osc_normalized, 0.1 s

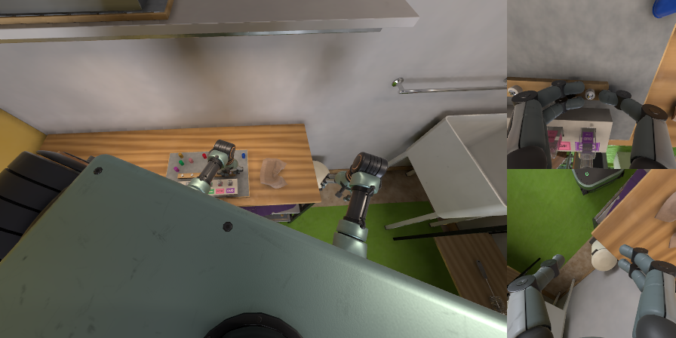R 453 -206 163, 0 0 -100, 32 95 0, 80, tips 0 -49 146, 12 48 146, -12 48 146. L 415 273 23, 0 0 -100, 42 -91 0, 18, tips 0 18 129, 12 -17 130, -12 -17 131. Base. Head 22 64. Camera 108 23 865, 40 16 -90, 37 -93 0

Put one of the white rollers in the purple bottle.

[0.000, 0.000, 0.000, 0.000, 0.000, 0.000, -0.27, 0.000, 0.000, 0.000, 0.000, 0.000, 0.000, 0.000, 0.000, 0.000, 0.000, 0.000, 0.000, 0.000, 0.000, 0.000, 0.80, 0.000, -0.032, 0.000, 0.000, 0.033, -0.001, 0.000, 0.034, 0.001, 0.000, 0.000, 0.000, 0.000, 0.000]
